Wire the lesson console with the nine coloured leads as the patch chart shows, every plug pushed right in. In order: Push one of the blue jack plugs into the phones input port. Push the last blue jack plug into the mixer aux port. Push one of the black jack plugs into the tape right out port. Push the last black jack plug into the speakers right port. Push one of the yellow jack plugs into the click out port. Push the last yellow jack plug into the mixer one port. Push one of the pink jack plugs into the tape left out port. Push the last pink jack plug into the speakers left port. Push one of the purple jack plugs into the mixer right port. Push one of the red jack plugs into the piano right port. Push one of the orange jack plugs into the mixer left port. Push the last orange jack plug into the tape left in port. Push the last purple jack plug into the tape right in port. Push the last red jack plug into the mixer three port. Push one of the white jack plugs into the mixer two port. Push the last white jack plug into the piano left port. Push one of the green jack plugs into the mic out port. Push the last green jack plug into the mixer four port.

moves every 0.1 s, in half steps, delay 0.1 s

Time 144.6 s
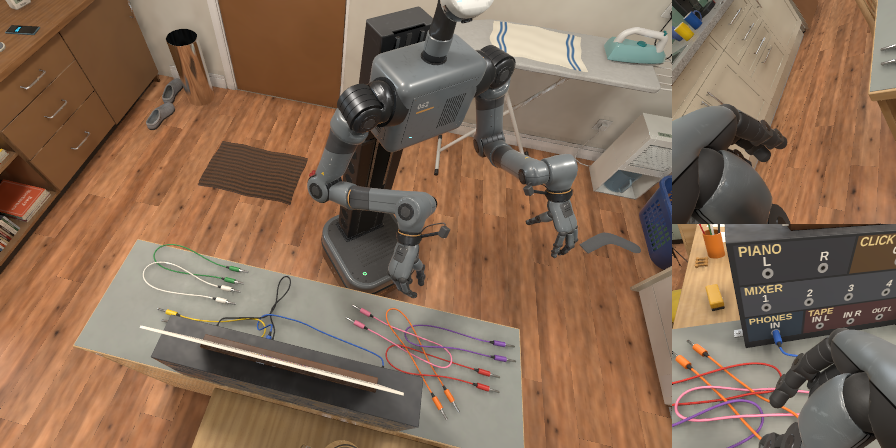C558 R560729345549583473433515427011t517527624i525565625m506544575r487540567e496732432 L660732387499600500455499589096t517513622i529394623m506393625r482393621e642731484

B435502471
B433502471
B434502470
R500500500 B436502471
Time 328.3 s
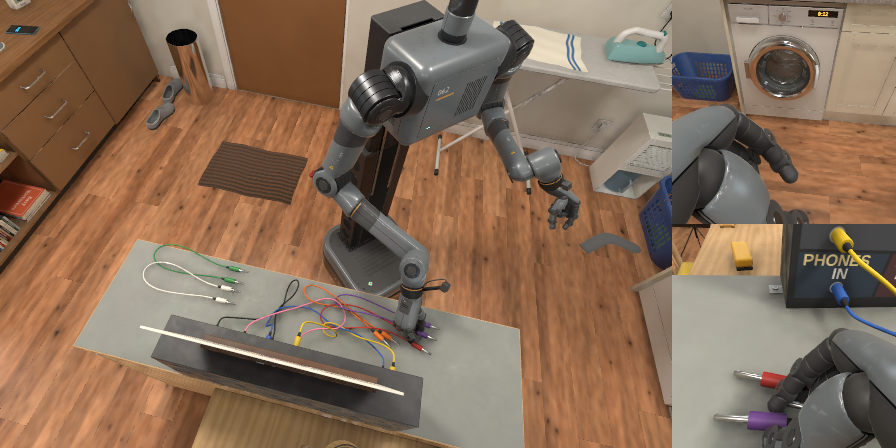C558 R571767322547586480442513420002t517533624i525560626m506544575r487540566e503711419 L677731396498583444403485481012t517473623i525434625m506456575r487460567e639709505

Rt501507498i500492497m500500497r500501498
Rt501511497i499490496r500500497
Rm500500497r500500497
Ri499490497m500500497r500500497
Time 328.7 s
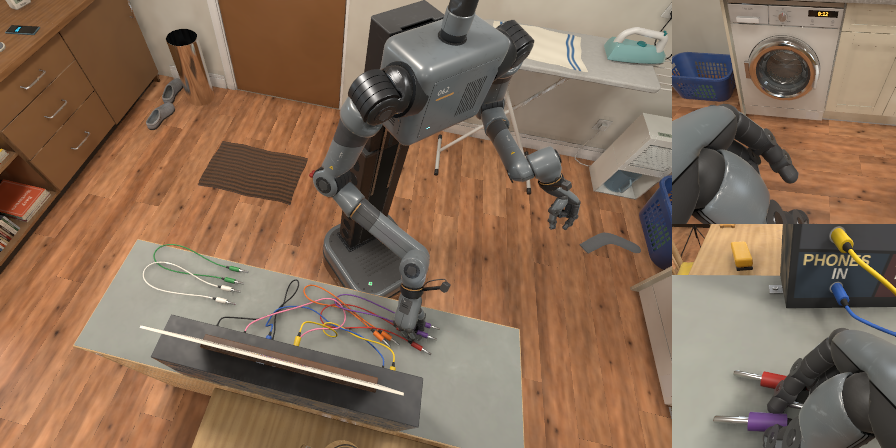C558 R571767322547586480442513420001t517534624i524558625m506544573r487540565e503711419 L677731396498583444403485481012t517473623i525434625m506456575r487460567e639709505

Rt502511497m500500497r500500497
Rm500500497r500500497
Rm500500497r500500497
hold
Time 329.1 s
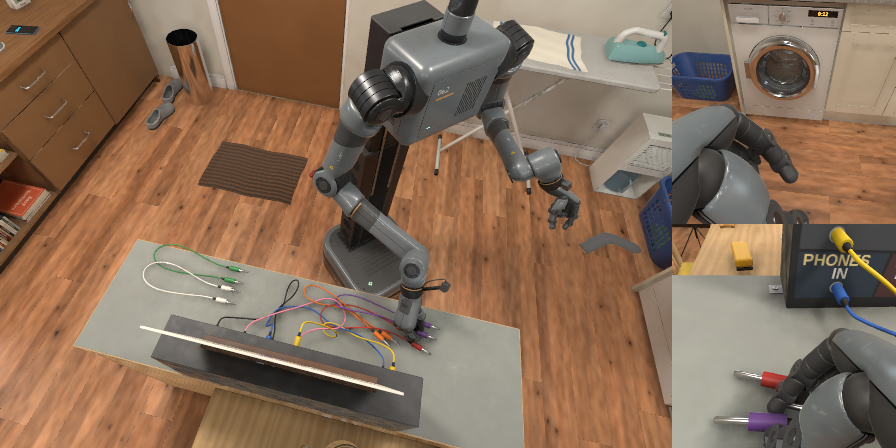C558 R571767322547586480442513420000t516534624i524558625m506544569r487540560e503711419 L677731396498583444403485481012t517473623i525434625m506456575r487460567e639709505

Ri499490496m500500497r500501498
Rt502513496i499487495m500500497r500501498
Rt503515495i499485494
Rt503516494m500501498r500501499
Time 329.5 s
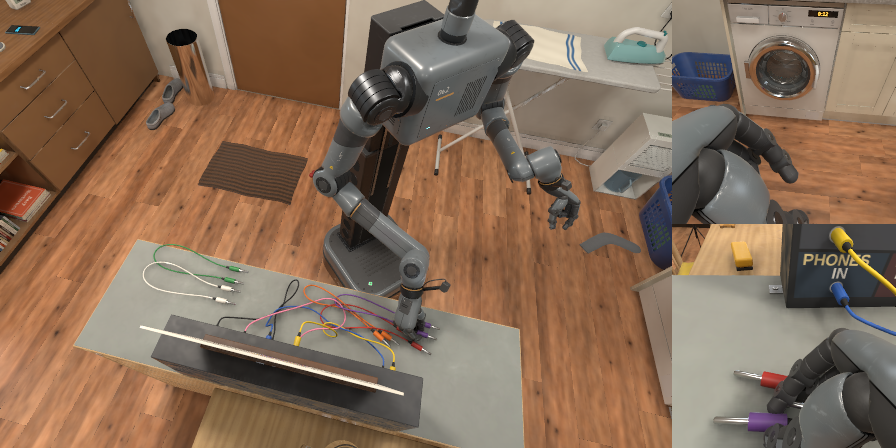C558 R571767322548586480442513420000t516534624i524558625m506544565r487541558e503711419 L677731396498583444403485481012t517473623i525434625m506456575r487460567e639709505

hold
R500500500t503515495r500501499
hold
R500498500
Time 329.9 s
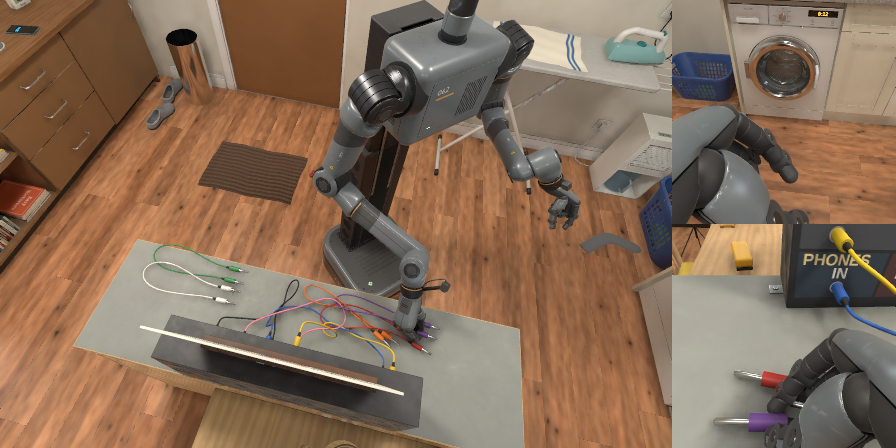C558 R571767322547586480442513420000t516535623i524558625m506545564r487542557e503711419 L677731396498583444403485481012t517473623i525434625m506456575r487460567e639709505

R501496498t503510497i499491496
R506490499500498500500t503506499i500494498
R512482496500496500500
R520478494500496500500t502507498e502498482
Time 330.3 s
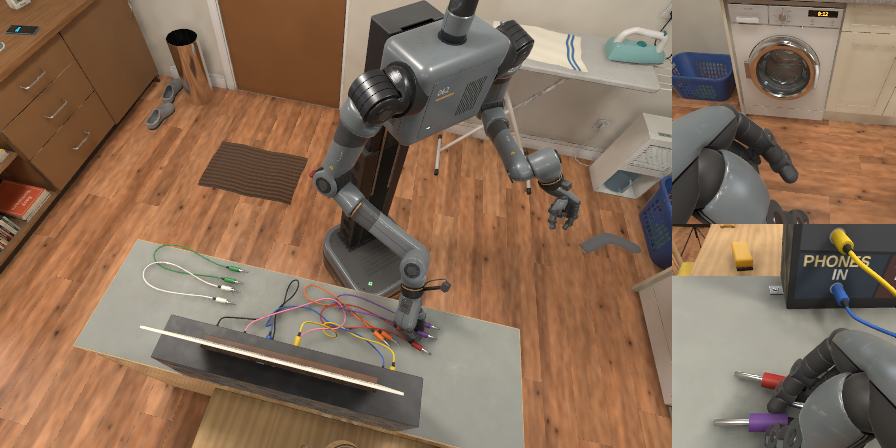C558 R572766322548586480442513419001t516534623i525558625m506545563r486542556e503711419 L677731396498583444403485481012t517473623i525434625m506456575r487460567e639709505

R537480491500496500500m500500501r500500501
R551486488
R562490485500498500500
R567492484500496500500
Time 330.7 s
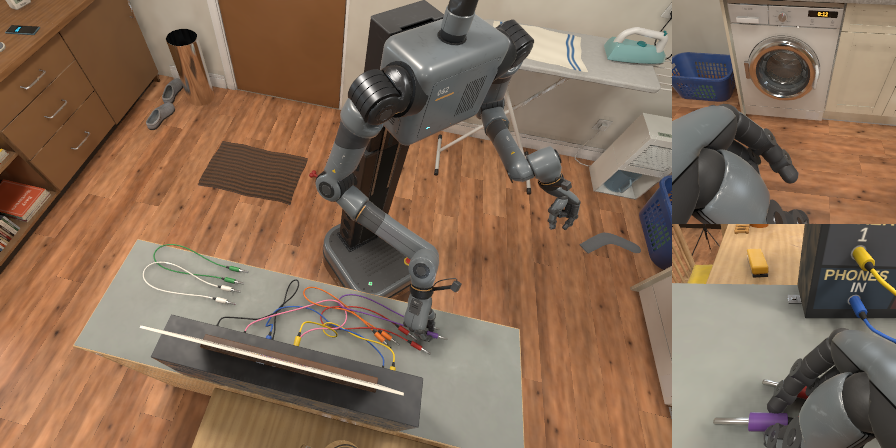C558 R581762320548586482444513418001t516535623i525559625m506545564r486542557e509712414 L677731396498583444403485481012t517473623i525434625m506456575r487460567e639708505

R569492485
R566492486500498500500
R566494486
R558494487501498498500
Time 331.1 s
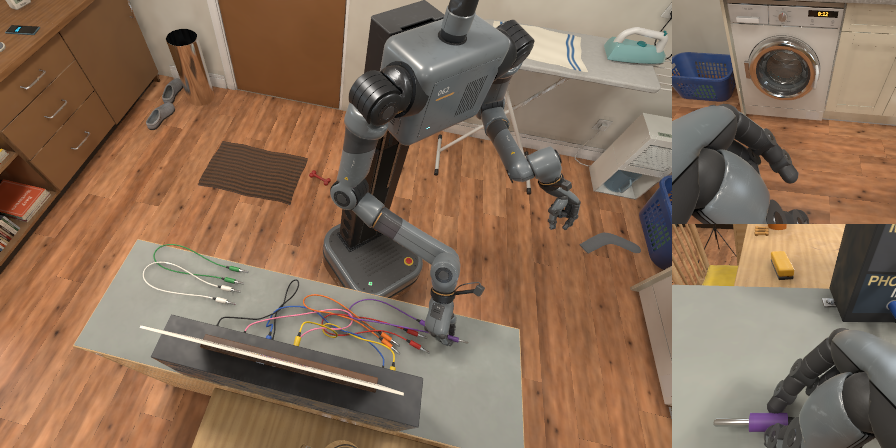C558 R595761317548586482446513417001t516535623i525559625m506545564r486543557e520713407 L677731396498583444403485481012t517473623i525434625m506456575r487460567e639708505

R541496491e527496477
R525498495500498500500
R511498498
hold
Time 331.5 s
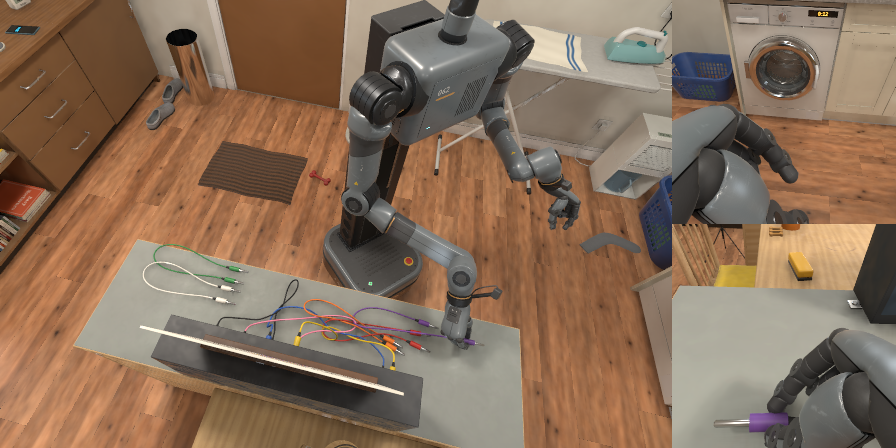C558 R603760315548586483447514416001t516535623i525559625m506545564r486543557e524712404 L678731396498583444403485481012t517473623i525434625m506456575r487460567e639708505

Rt503506498i499492497
R500500500
R503500499
R508496498500502500500e502498489
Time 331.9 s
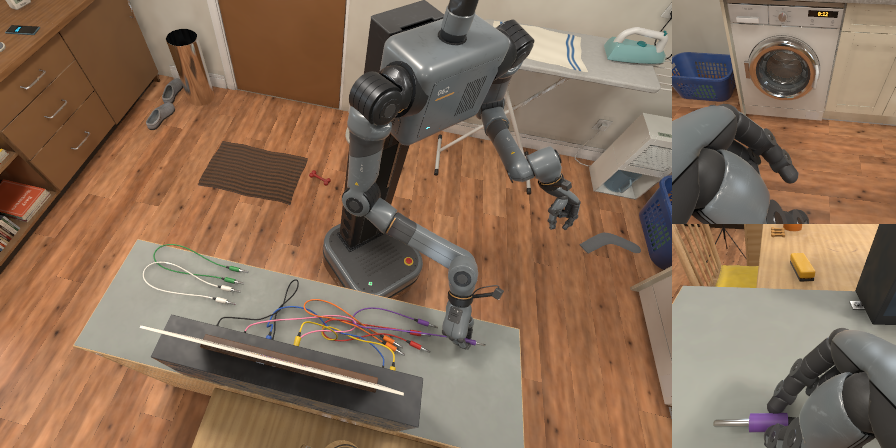C558 R603760315549586483447514416001t516534623i524558625m506545564r486543557e524712404 L677731396498583444403485481012t517473623i525434625m506456575r487460567e639708505

R517488496e503496481
R522478495500506500500e508494477
R520464499500508500500e514494483
R501452503500512500500t503508498i499492497e506498499
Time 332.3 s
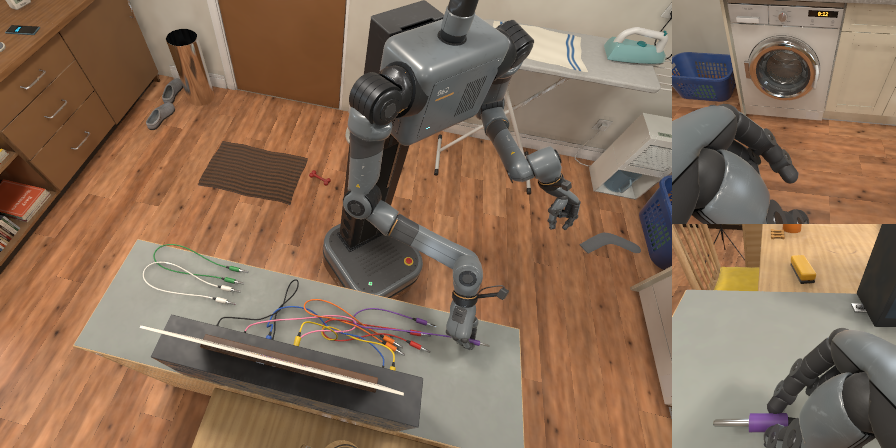C558 R606756314548586482444514418001t516534623i524558625m506545564r486543557e526711400 L677731396498583444403485481012t517473623i525434625m506456575r487460567e639709505

R474442507500514500500t503507498e491504511
R445438515500516500500t503509498i499491497m500500499r500500499e474506522
R426436519500518500500t503511497i499490496e467508536
R415436521500518500500t504512497i499488496e469508544
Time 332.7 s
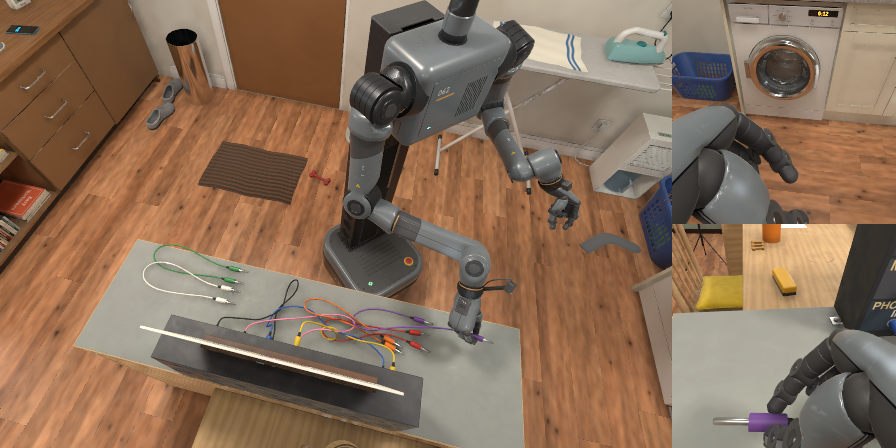C558 R600744317546586477436514424001t517534623i524558625m506545564r486542557e522712404 L678731396498583444403485481012t517473623i525434625m506456575r487460567e639708505

R410442525500520500500t504514496i499486495e466508545
R406452528501522503500t504515495i499485494e463504543
R404462531501524503500e462500544
R400472533499526502500e460498551
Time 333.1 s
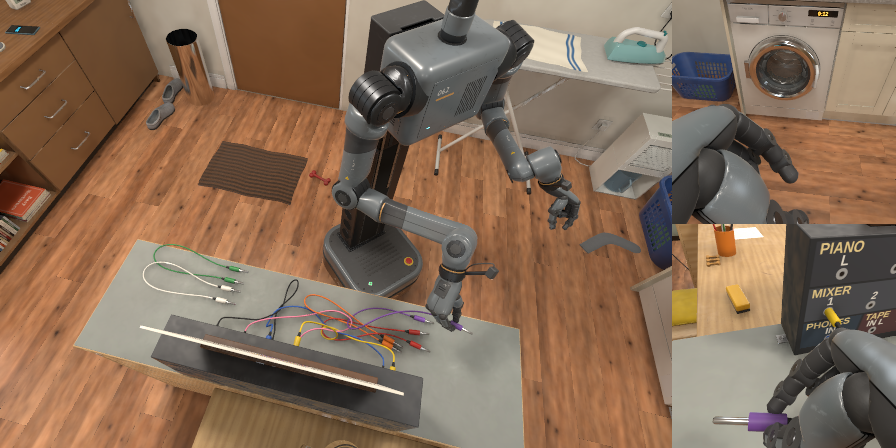C558 R583734321543586471427514433000t517535623i524558625m506545563r486542556e516713411 L678731396498583444403485481012t517473623i525434625m506456575r487460567e639709505

R396482536500528500500e459498557
R394488539502530501500e462494559
R396492540501532503500e465490561
R396492540501530503500e467488562
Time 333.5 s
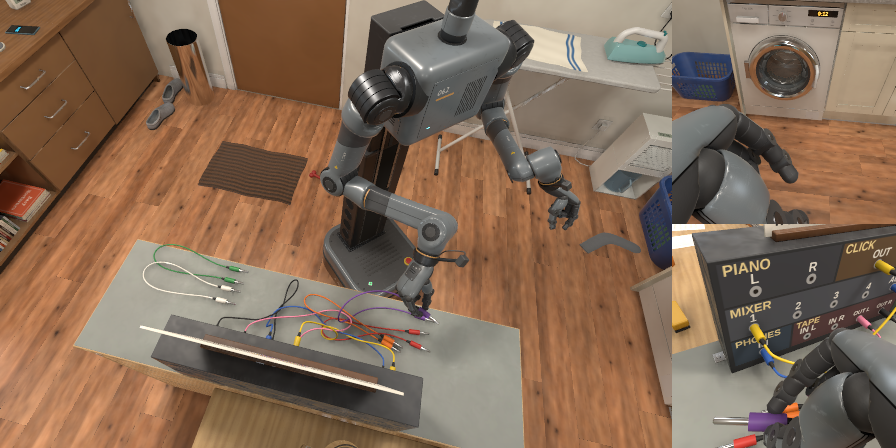C558 R559729329536586462414514451000t517535623i524558625m506545563r486542556e506712426 L677731396498583444403485481012t517473623i525434625m506456575r487460567e639708505

R396492540499530502500e467486562
R399490539499530502500e473484561
R399490539501530503500e477480559
R399490539502530501500e480478556
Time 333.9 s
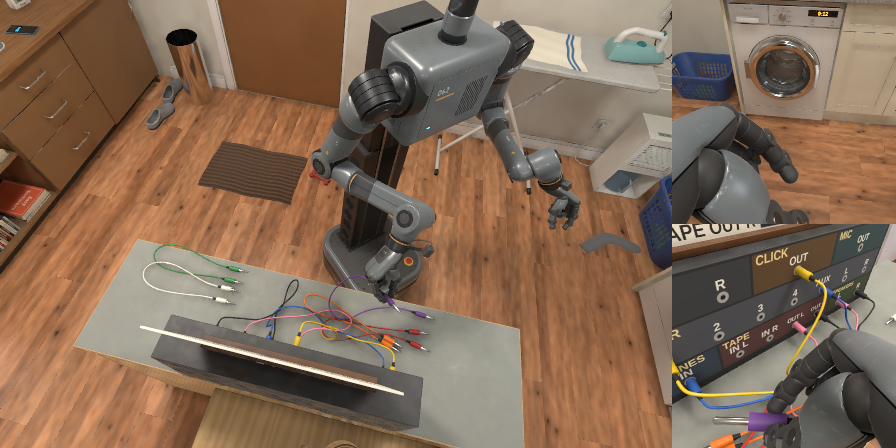C558 R536727337526585455405514471000t517535623i524558625m506545563r486542556e499708440 L677731396498583444403485481012t517473623i525434625m506456575r487460567e639709505

R398492537500530500500t504514495i499486494e474474552
R397494534499530502500t503511497i499489496e470472547
R398498529501528503500t503509497i499490496e479474544
R397502524502526501500t503508498i499492497e488476540
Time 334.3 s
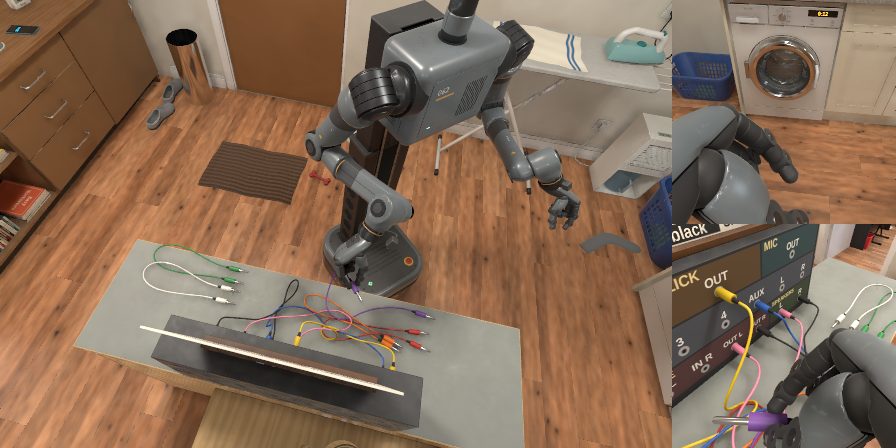C558 R514725344516586451401514492000t517535623i524558625m506545563r486542556e494702451 L677731396498583444403485481012t517473623i525434625m506456575r487460567e639709505

R400506519500524500500t503507498i500493497e493480533
R415506514499520502500t502509498i499491497e483482522
R440506509501514503500e482486510
R469502504501508503500t502508498i499492498e489492502
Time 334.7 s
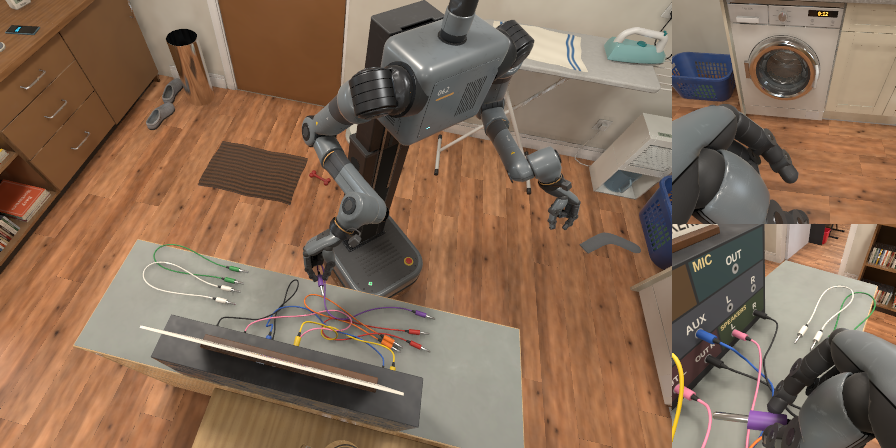C558 R494727347508586449401514508001t517534624i524558625m506545563r486542556e491698456 L677731396498583444403485481012t517473623i525434625m506456575r487460567e639709505

R490500501t502507498i499493498
hold
Ri499493497m500500501r500500501
hold
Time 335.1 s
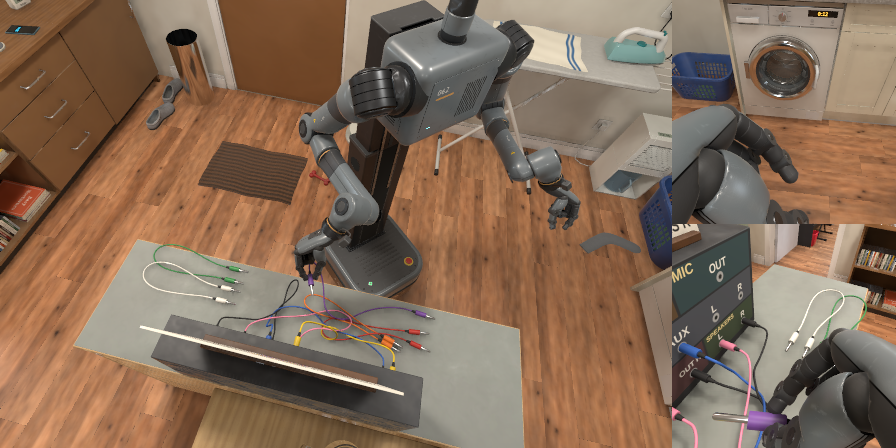C558 R492727348506586449401513510001t517534624i524558625m506545563r486542556e491698456 L678731396498583444403485481012t517473623i525434625m506456575r487460567e639709505

hold
R483502501500504500500
R459506505501508498500
R431508511501514498500
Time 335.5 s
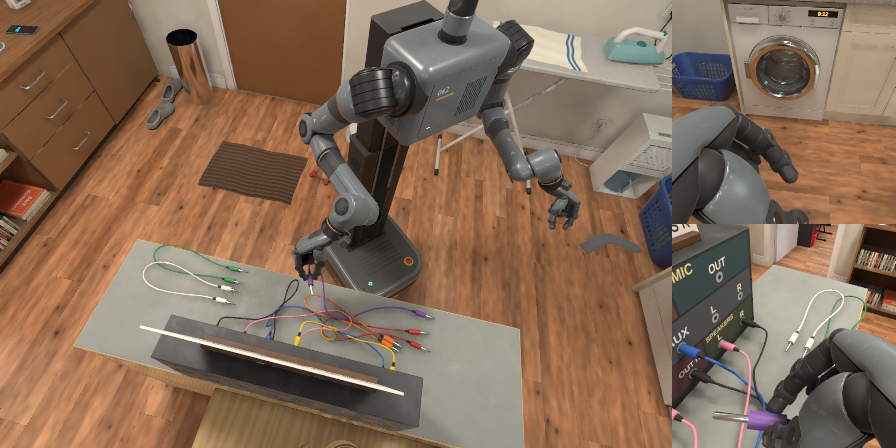C558 R490727348506586449401513511001t517534624i525558625m506545564r486542557e491698456 L677731396498583444403485481012t517473623i525434625m506456575r487460567e639709505

R410510514502518501500e491490511
R400510514502520501500e487488506
R399510513502520501500e488492500
R399512513502520501500t501509497i499491497e489494495
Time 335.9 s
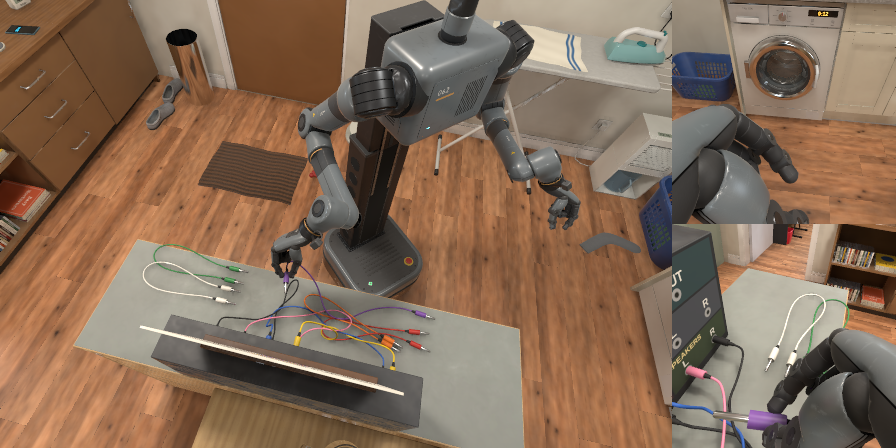C558 R470730350500586450404514525001t517534624i525558625m506545564r486543557e489696458 L677731396498583444403485481012t517473623i525434625m506456575r487460567e639709505

R400512512502520501500t502511496i499490496m500500499r500500499e488498490
R401514505503518502500t502512496i499488496e484500480
R403518499503516502500t502513496i499486495e480500473
R405522489502514501500t503515495i499485494e476502463
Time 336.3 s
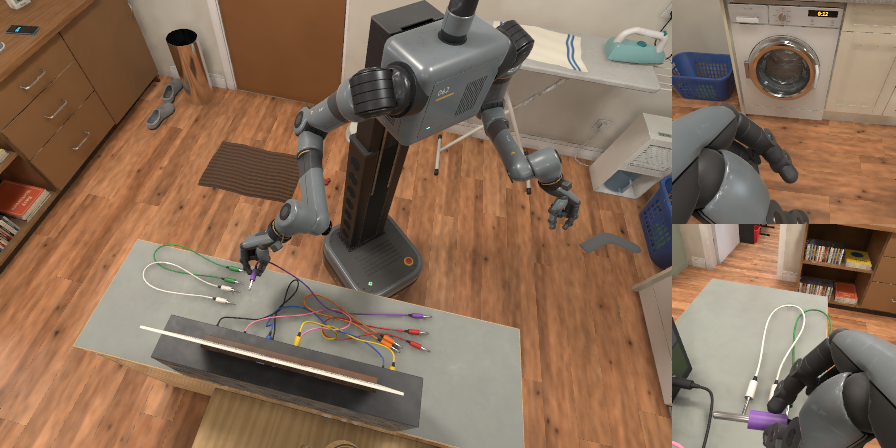C558 R448733351492587452408513538000t517535623i524558625m506545564r486542556e485695454 L678731396498583444403485481012t517473623i525434625m506456575r487460567e639709505

R411526479502512501500e476502456
R422528469502508501500e476504449
R437528462502506501500e478504445
R462524456
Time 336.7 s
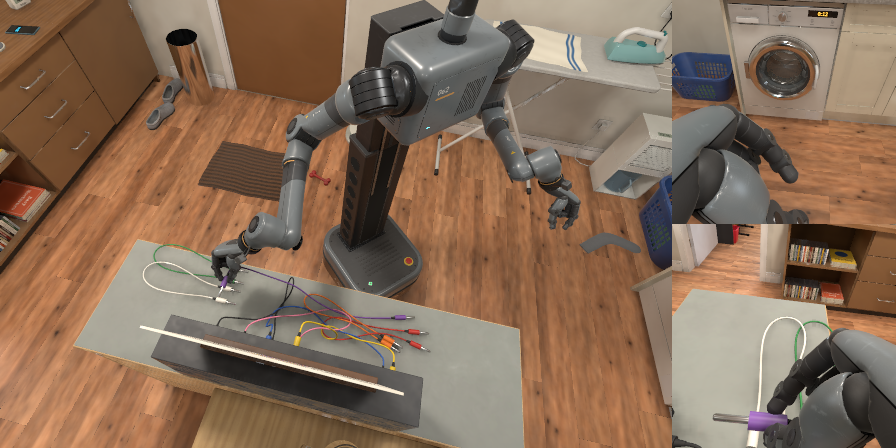C558 R429739346489588454412512545000t517535623i524557625m506545563r486542556e480696444 L677731396498583444403485481012t517473623i525434625m506456575r487460567e639709505

R485518453502502501500
R504516453502500501500
R513512454502498501500t503512496i499489495
R514508464503496499500t502507498i499493498
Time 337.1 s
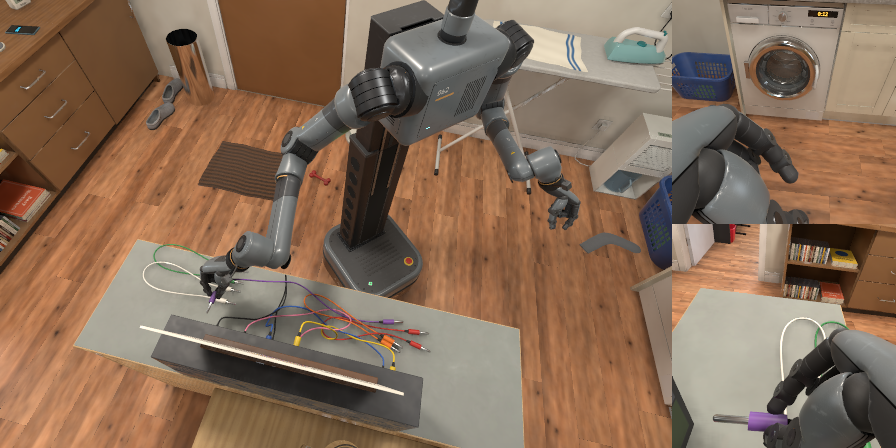C558 R426743336488588455412512546000t517535623i524557625m506545563r486542556e479698433 L677731396498583444403485481012t517473623i525434625m506456575r487460567e639709505

R511504476i499494498
R506504487
Rm500500501r500500501
hold
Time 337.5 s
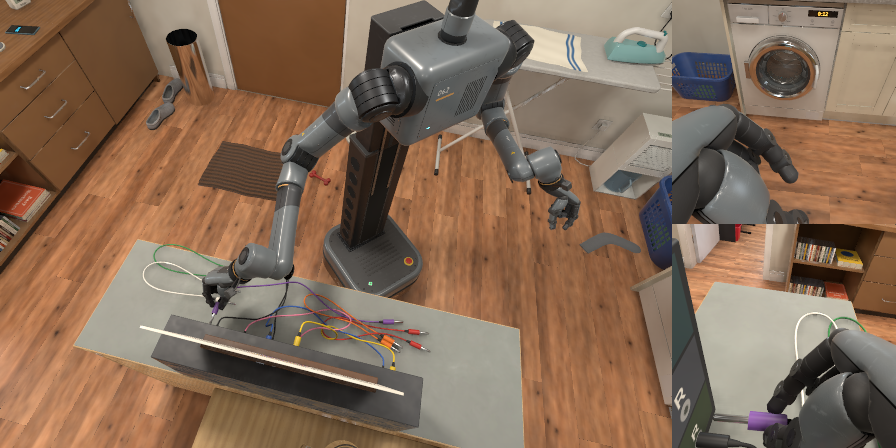C558 R428744331489589456412511545001t517534623i524558625m506545563r486542556e479698430 L677731396498583444403485481012t517473623i525434625m506456575r487460567e639709505

hold
R499498497
R497498491497500501500
R495498485
R495498482497500501500
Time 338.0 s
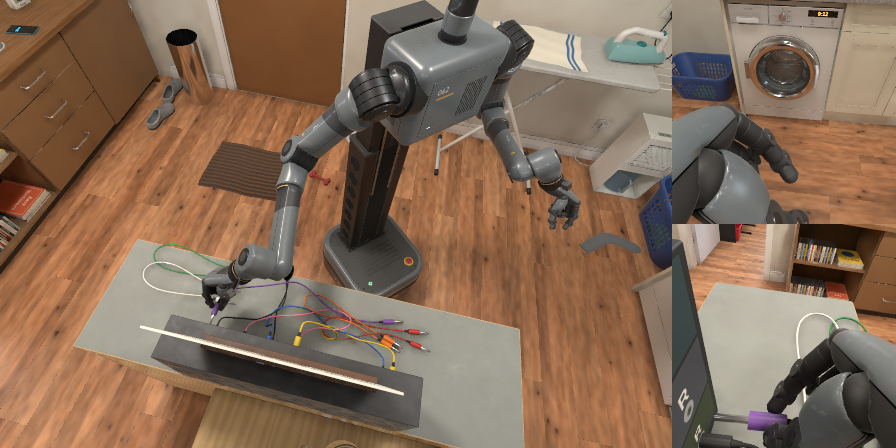C558 R428743330489588455412512545001t517534623i524558625m506545564r486543557e479699428 L677731396498583444403485481012t517473623i525434625m506456575r487460567e639709505

R495500482e493494486
R495500485
R496498488
R498500492
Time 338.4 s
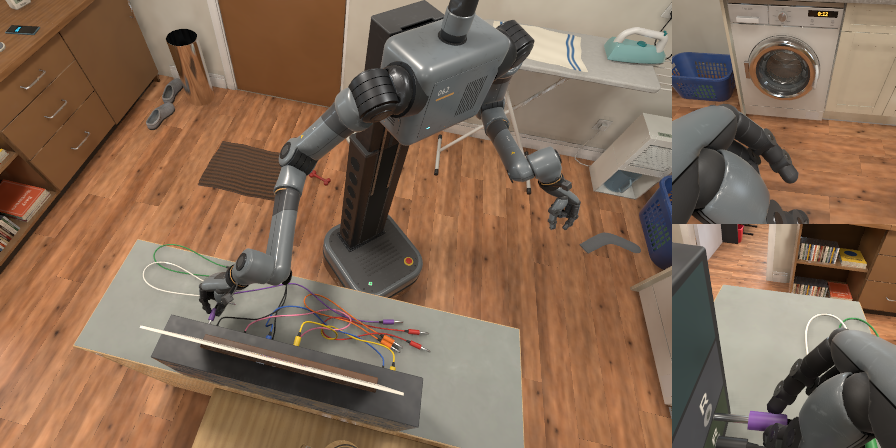C558 R427743327488588454412512545001t517534623i524558625m506545564r486543557e478698426 L677731396498583444403485481012t517473623i525434625m506456575r487460567e639709505

hold
R501500498
hold
hold
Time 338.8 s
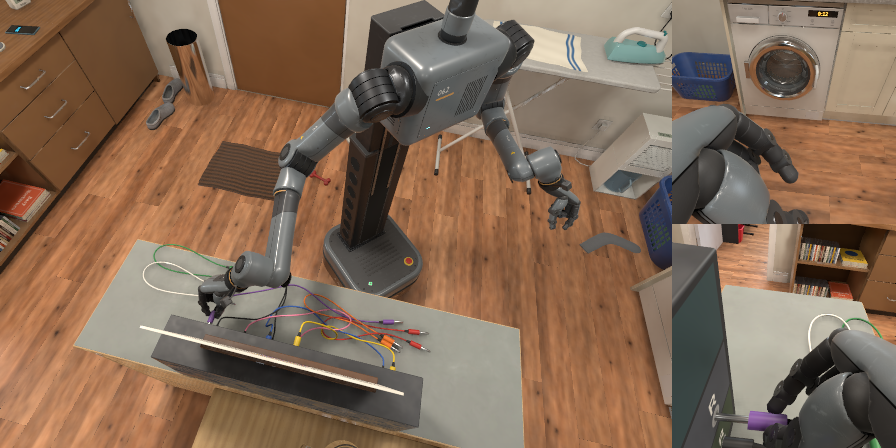C558 R427743325488588454412512545001t517534623i525558625m506545564r486543557e478698425 L677731396498583444403485481012t517473623i525434625m506456575r487460567e639709505

R499500494
R497502491
R498502489
R499502490
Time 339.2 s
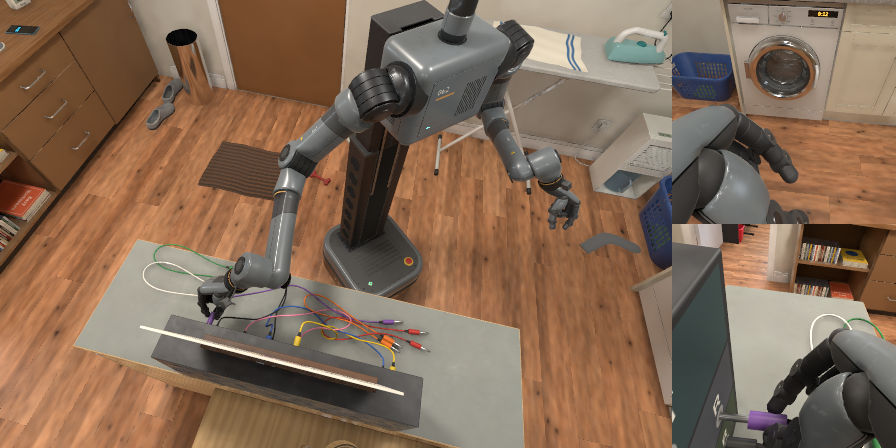C558 R426744324488588454412512545001t517534623i525558625m506545564r486543557e478698423 L677731396498583444403485481012t517473623i525434625m506456575r487460567e639709505

R500500493
hold
Rt501508498i499491497
Rt502510497i499490496m500500499r500500499
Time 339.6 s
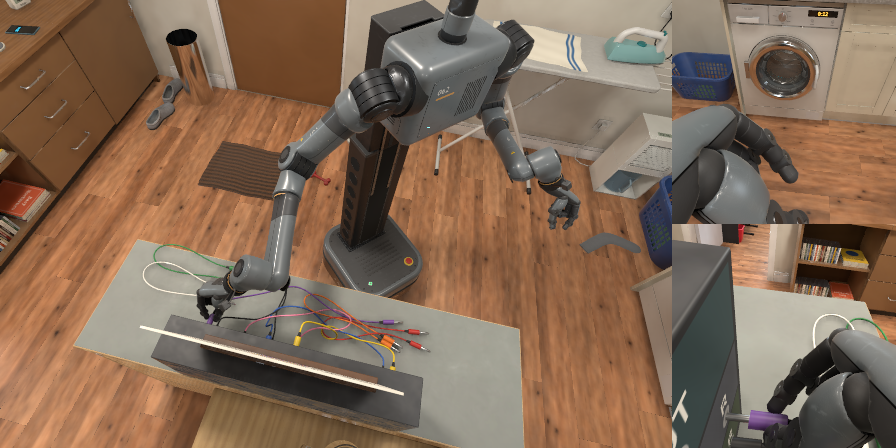C558 R426744323488588454412512545001t517534623i525558625m506545564r486543557e478698422 L677731396498583444403485481012t517473623i525434625m506456575r487460567e639709505

Rt502509497
R499500497t503514495i499485494
R500500496t503517494i499483493
R502500494t503519494i498481492
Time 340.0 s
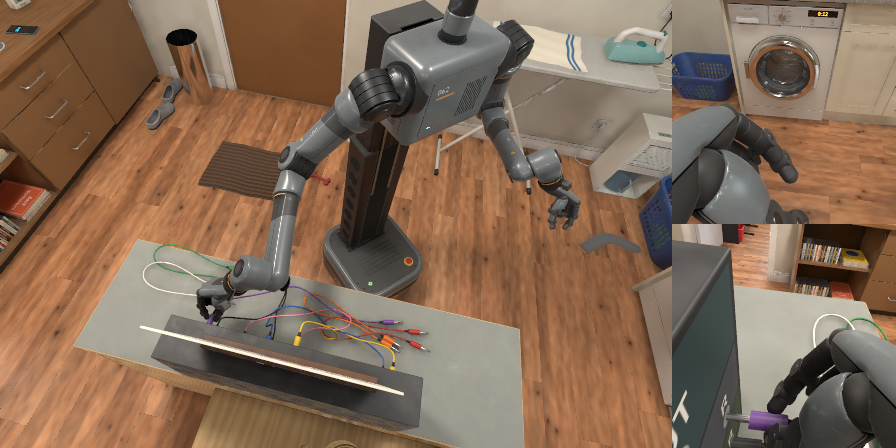C558 R426744323488588454412512545000t516535623i524558625m506545564r486542556e478698422 L677731396498583444403485481012t517473623i525434625m506456575r487460567e639709505

R500500493t504521492i498479490
R501500491
R500498488
R502502489t504513495i499484493
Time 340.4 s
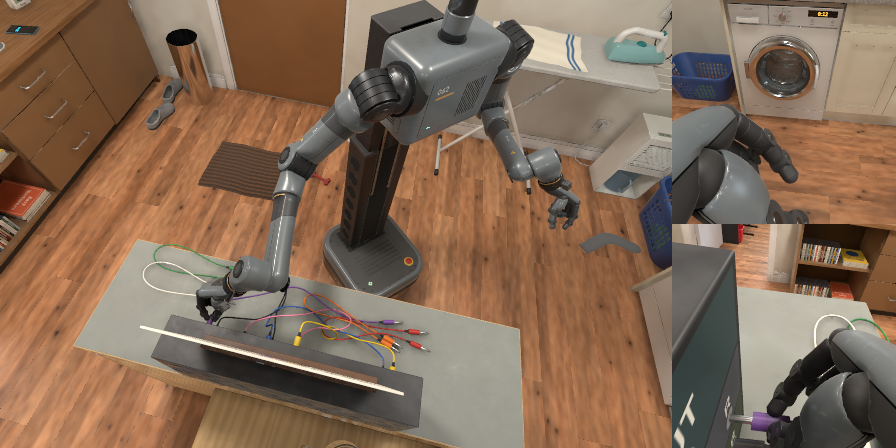C558 R426743322488588454412512545000t517543621i524554623m506545563r486542556e478697421 L677731396498583444403485481012t517473623i525434625m506456575r487460567e639708505

R502506489t502508497i499487494
R501508491t501503499i499492497m500500501r500500501
Rt501498501i500498499m500499503r500499502
Rt501497502m500499504r500499504
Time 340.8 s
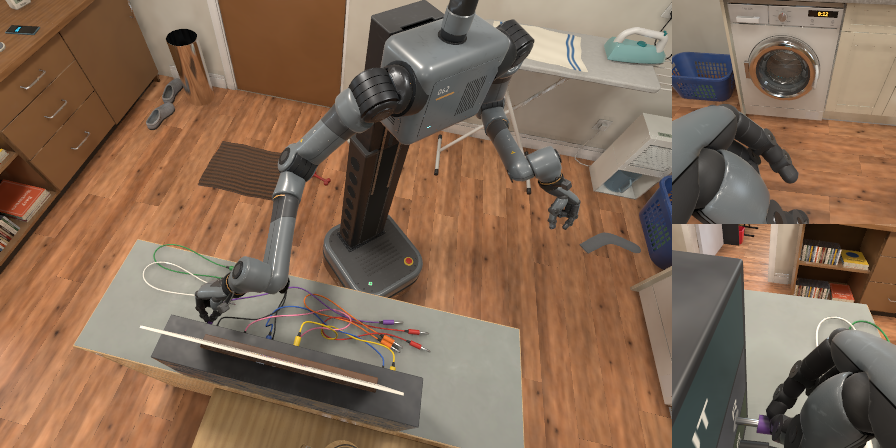C558 R425742321488588454412512545000t516543620i524553623m506545564r486542557e478697420 L677731396498583444403485481012t517473623i525434625m506456575r487460567e639709505

Ri500498499m500499504r500499504
Rm500500503
R502504497m500500502r500500502
R502502497
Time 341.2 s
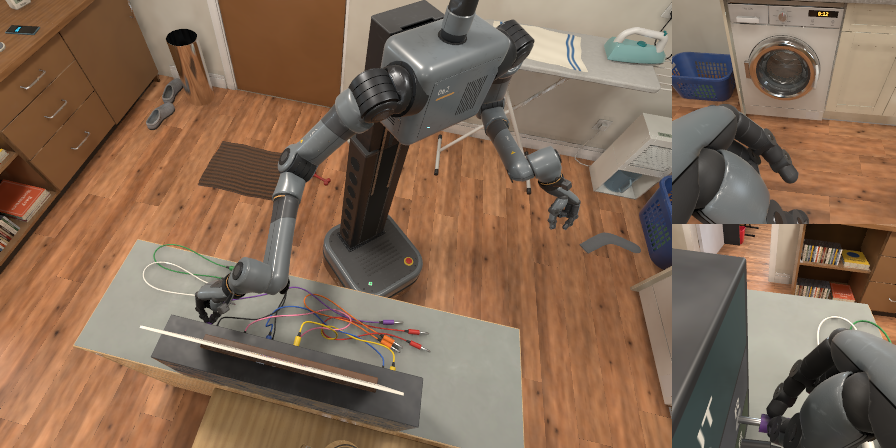C558 R426742321488588454412512545000t517541622i524554623m506544569r487541561e478697420 L678731396498583444403485481012t517473623i525434625m506456575r487460567e639709505

R502500497t500500499
R501500498i500496499
R501498498r500500499
hold
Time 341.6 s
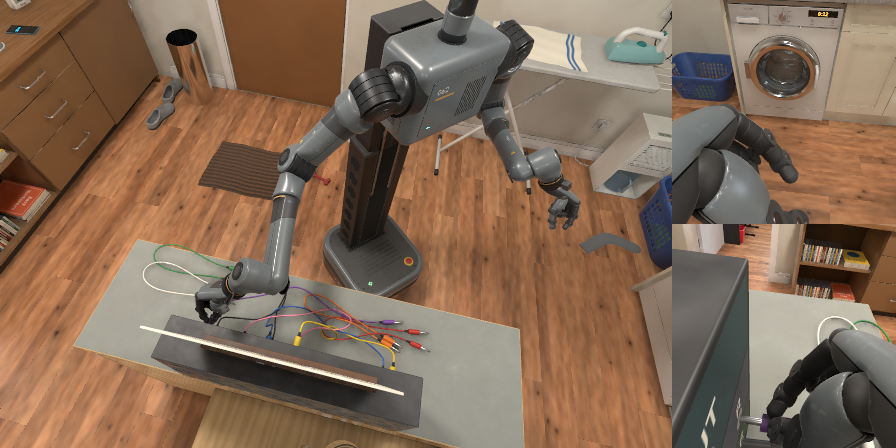C558 R426742321488588454412512545000t517541621i524554624m506544569r487541562e478697420 L677731396498583444403485481012t517473623i525434625m506456575r487460567e639709505

R501496498t500498501i500499500m500500501r500499501
Rt500494502i500505501m500500504r500499504
Rt500491502i501508501m500500505r500499505
Rm500500504
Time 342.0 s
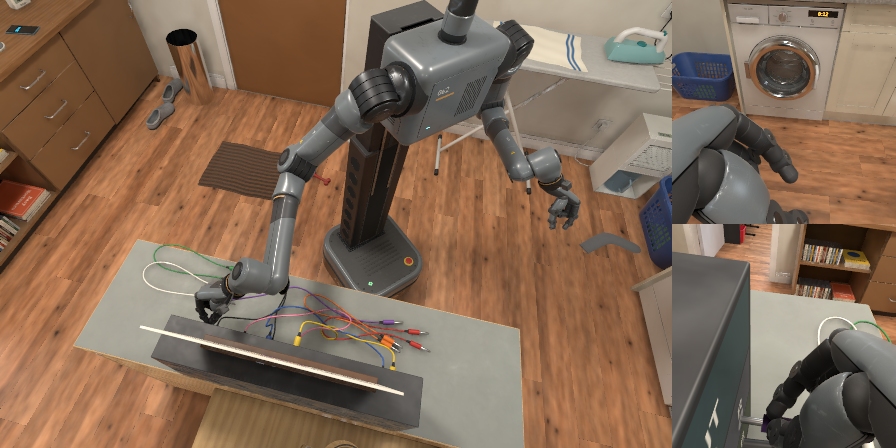C558 R426741320488588454412512545000t517537623i524556624m506544572r487540564e478697419 L677731396498583444403485481012t517473623i525434625m506456575r487460567e639709505

Rr500500502
Rt500498500
hold
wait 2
R501500503
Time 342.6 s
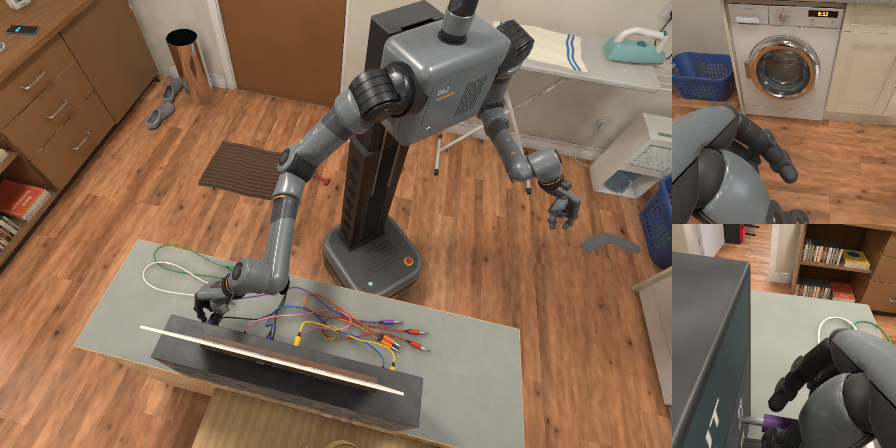C558 R426741320488588454412512545005t517531623i525562625m506544575r487540567e478697419 L677731396498583444403485481012t517473623i525434625m506456575r487460567e639709505

R500502507497504498500
R501502513495506497500
R504504517493508496500
R503506521492510495500
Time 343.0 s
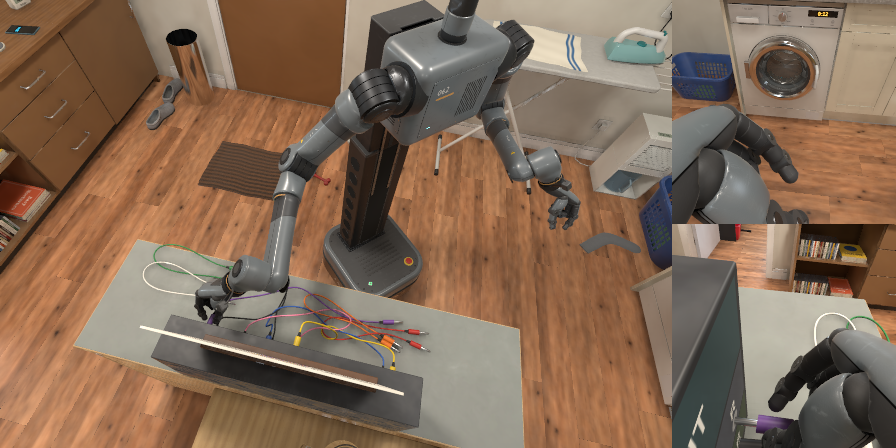C558 R426742322488587452413515547005t517531623i525562625m506544575r487540567e479698421 L677731396498583444403485481012t517473623i525434625m506456575r487460567e639709505

R503506521491510496500
R503506521491510496500
R502508516493508496500
R502512511495506497500
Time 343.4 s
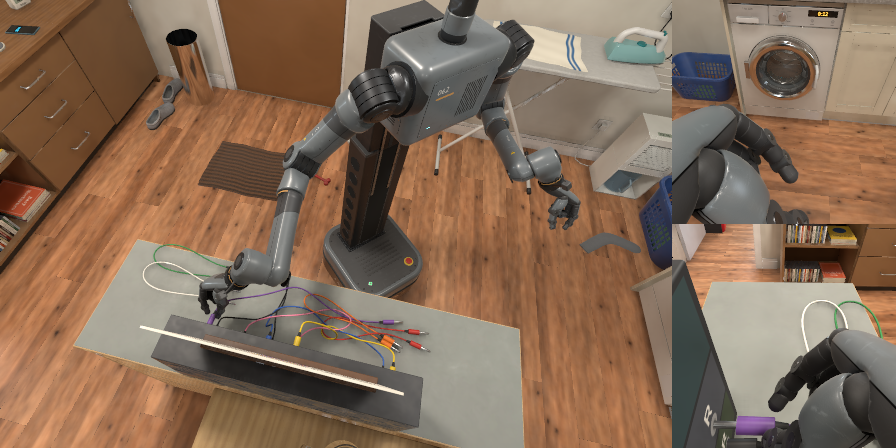C558 R427743326488584447418521552005t517531623i525562625m506544575r487540567e481700425 L677731396498583444403485481012t517473623i525434625m506456575r487460567e639709505

R503512507497504498500
R501510506497504498500
hold
hold
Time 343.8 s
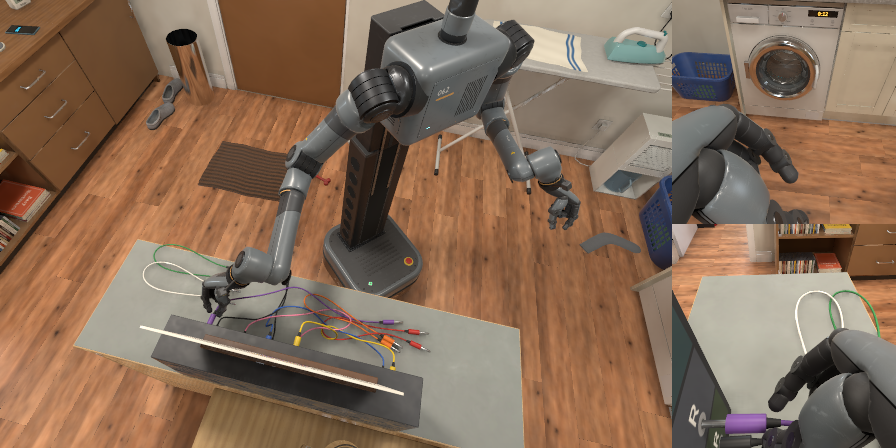C558 R427745328488583445420524555005t517531623i525562625m506544575r487540567e483701426 L677731396498583444403485481012t517473623i525434625m506456575r487460567e639709505

hold
R503498499
Rt500502500i500498500
R503498499t500505500i500496500
hold
Rt500504500i500496500
